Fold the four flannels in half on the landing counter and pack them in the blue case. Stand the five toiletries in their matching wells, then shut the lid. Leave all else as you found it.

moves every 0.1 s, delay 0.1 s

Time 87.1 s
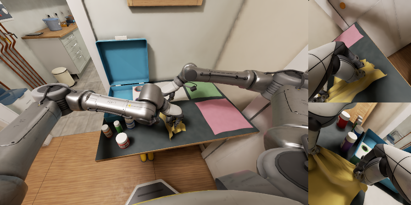C547 R515617357498600500401498483000t518549632i526557635m506559636r489553632e615557321 L521617321501600500401501483000t518454633i527443637m506437633r489444632e408567315 E488546

R506509500t501514494 L505508499t502481492
R508508500t501514494 L508509500t502481492
R509508501t501514494 L509508501501500499500t502481492
R510508501t501514494 L510507500t502481492
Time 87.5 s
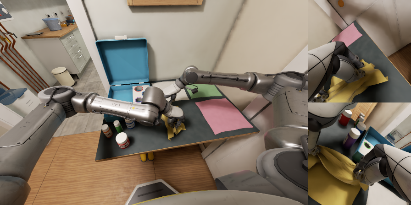C547 R518621358498600500401498484000t518549632i526557635m506559636r489553632e616558319 L524621321501600500401501483000t518454633i527443637m506437633r489444632e410570315 E488546

R510507501t501514494 L510508500t502481492
R509506501t501514494 L509508500500500500500t502481492
R509507500t501514494 L509507500t502481492
R508507500t501514494 L509506500t502481492
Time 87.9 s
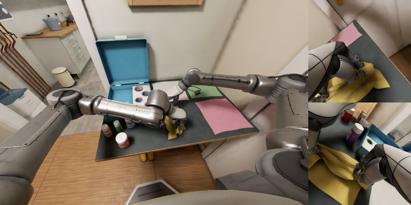C547 R523625359498600500401498484000t518549632i526557635m506559636r489553632e619559317 L528625322501600500401501484000t518454633i527443637m506437633r489445632e414573316 E488546

R508505501t501514494 L509505500t502481492
R507504501t501514494 L507505500t502481492
R505503500t501514494 L505504500t502481492
R503502500t501514494 L503502499t502481492
